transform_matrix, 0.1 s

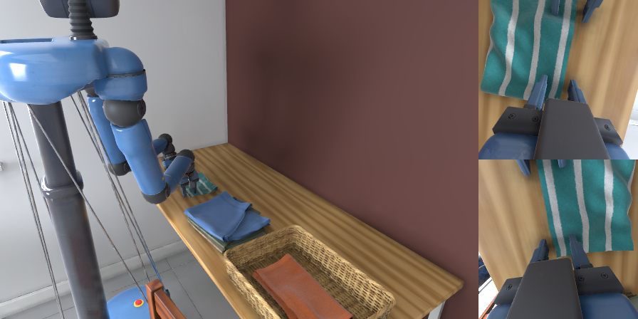R 405 180 19, 12 27 -95, 99 1 12, 44. L 405 318 20, 11 -40 -91, -99 0 -12, 43. Base. Camera -108 -1175 805, 47 79 -39, 86 -51 0
right matrix: -0.039 0.992 0.117 0.405 0.962 0.005 0.273 0.180 0.271 0.123 -0.955 0.019; gripper: 0.044
left matrix: -0.045 -0.993 0.111 0.405 -0.915 -0.003 -0.403 0.318 0.401 -0.120 -0.908 0.020; gripper: 0.043
base: 0.000 0.000 0.000

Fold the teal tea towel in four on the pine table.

right matrix: -0.039 0.992 0.119 0.408 0.962 0.005 0.273 0.180 0.270 0.125 -0.955 0.017; gripper: 0.031
left matrix: -0.046 -0.993 0.113 0.408 -0.915 -0.003 -0.405 0.318 0.402 -0.122 -0.908 0.018; gripper: 0.030
